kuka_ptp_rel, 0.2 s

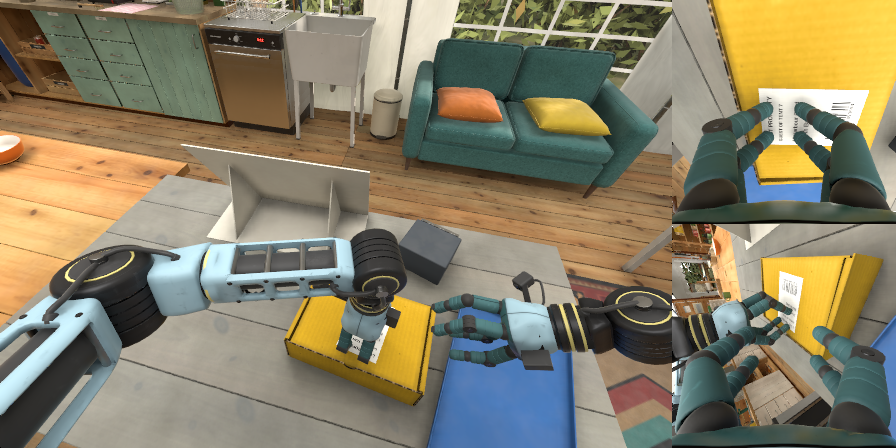R joints 54 110 -87 139 -32 31 -94, 313 -188 951, 28 79 -55, -18 -52 -84, 59, tips 19 -38 131, 19 38 131, -19 38 131, -19 -38 131. L joints 72 3 -90 96 -108 92 61, 350 -61 873, 0 0 -100, 86 -51 0, 21, tips 19 18 131, 19 -19 131, -19 -19 131, -19 19 131. Torso joints 690. Base. Head -6 46. Camera 132 17 1394, 69 -8 -72, -10 -99 2

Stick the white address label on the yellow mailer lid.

R: GRIP(59.5)
L: PTP_REL {A1 1.55, A2 -3.21, A3 1.39, A4 -6.91, A5 1.33, A6 0.25, A7 -3.92}
L: GRIP(21.5)
